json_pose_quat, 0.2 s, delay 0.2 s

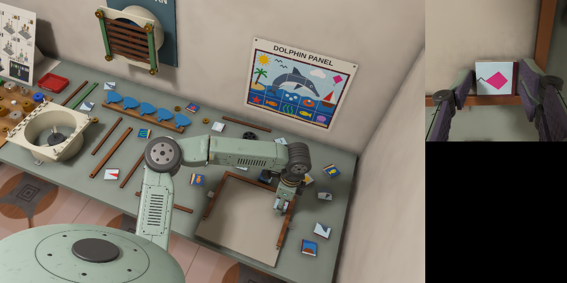R 716 -182 33, 4 0 -100, 100 3 4, 54. Base. Camera 49 -200 1040, 60 25 -76, 42 -91 4
{"arm": {"position": [0.716, -0.182, 0.033], "rotation": [0.013, 0.695, 0.719, 0.015], "gripper": 0.054}, "base": [0.000, 0.000, 0.000]}

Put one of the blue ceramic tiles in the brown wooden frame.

{"arm": {"position": [0.729, -0.181, 0.038], "rotation": [0.059, 0.693, 0.716, 0.061]}}
